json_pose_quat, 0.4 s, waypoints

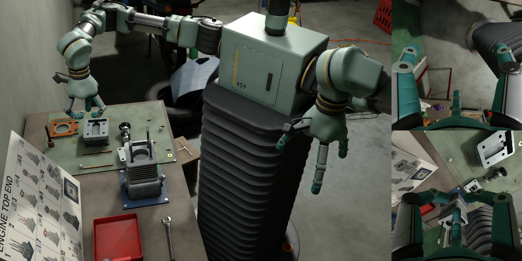R 449 -389 233, -1 1 -100, -98 20 1, 30, tips 0 -23 132, 20 12 132, -19 11 133. L 338 301 387, 0 0 -100, 0 -100 0, 142, tips 0 82 147, 71 -41 147, -71 -41 147. Base. Camera 993 471 971, -61 -47 -63, -63 77 3
{"right": {"position": [0.449, -0.389, 0.233], "rotation": [0.001, 0.633, -0.774, -0.004], "gripper": 0.030, "thumb": [0.000, -0.023, 0.132], "index": [0.020, 0.012, 0.132], "middle": [-0.019, 0.011, 0.133]}, "left": {"position": [0.338, 0.301, 0.387], "rotation": [0.001, 1.000, 0.001, 0.000], "gripper": 0.142, "thumb": [0.000, 0.082, 0.147], "index": [0.071, -0.041, 0.147], "middle": [-0.071, -0.041, 0.147]}, "base": [0.000, 0.000, 0.000]}

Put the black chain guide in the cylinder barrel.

{"right": {"position": [0.472, -0.511, 0.196], "rotation": [0.002, 0.396, -0.918, -0.003], "gripper": 0.029, "index": [0.019, 0.012, 0.132], "middle": [-0.020, 0.012, 0.132]}, "left": {"position": [0.339, 0.300, 0.387]}}
